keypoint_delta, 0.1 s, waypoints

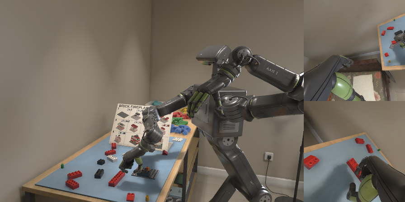R -86 547 1066, -2 100 4, -100 -2 -6, 13, tips 18 27 107, 17 66 108, 6 44 74, -10 40 66, -21 39 59. L 193 183 816, 0 100 0, 97 0 23, 96, tips 15 12 123, 21 -106 124, 4 -106 125, -13 -107 122, -28 -104 102. Base. Camera 1410, 1 18 98, 100 -3 0

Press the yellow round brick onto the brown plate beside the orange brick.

R498500501497501498506501499t500501499i501499500m500500499r500500500l500500499 L499500501500500499500500499 B569552500
